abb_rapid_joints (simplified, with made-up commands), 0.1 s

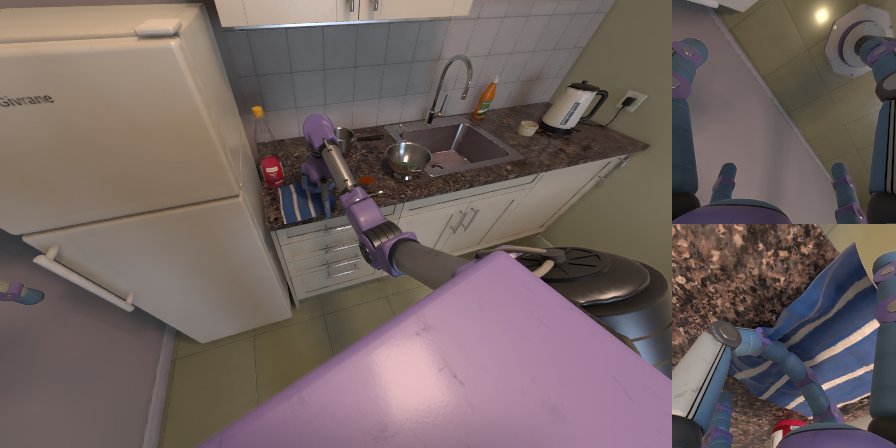R joints 43 7 71 60 -141 -23, 715 -331 27, 9 -1 -100, 26 96 1, 0, tips 0 -9 163, 121 0 176, -1 7 161, -119 0 176. L joints -1 137 118 -70 81 -93, 444 406 289, 0 0 -100, 0 -100 0, 195, tips 0 110 179, 110 0 179, 0 -110 179, -110 0 179. Camera 88 -39 617, 57 -33 -75, -50 -87 0
T_ROB_R: MoveAbsJ [43.0,7.4,71.2,59.9,-140.9,-22.9], v10, fine, tool0;
T_ROB_R: g_MoveTo 0.0;
T_ROB_R: Set_thumb [0.0,-8.7,162.9];
T_ROB_R: Set_index [120.6,0.0,175.6];
T_ROB_R: Set_middle [-0.6,7.1,161.1];
T_ROB_R: Set_ring [-118.6,0.1,176.1];
T_ROB_L: MoveAbsJ [-1.4,137.2,117.7,-70.1,81.3,-93.3], v10, fine, tool0;
T_ROB_L: g_MoveTo 195.4;
T_ROB_L: Set_thumb [0.0,109.8,178.8];
T_ROB_L: Set_index [109.9,0.0,178.8];
T_ROB_L: Set_middle [0.0,-109.9,178.8];
T_ROB_L: Set_ring [-109.9,0.0,178.8];

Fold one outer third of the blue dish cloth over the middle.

T_ROB_R: MoveAbsJ [43.5,7.3,71.1,60.4,-141.9,-22.1], v50, fine, tool0;
T_ROB_R: Set_thumb [0.0,7.1,149.2];
T_ROB_R: Set_index [120.4,0.0,175.7];
T_ROB_R: Set_middle [-0.5,-14.0,142.7];
T_ROB_R: Set_ring [-116.6,0.1,177.1];
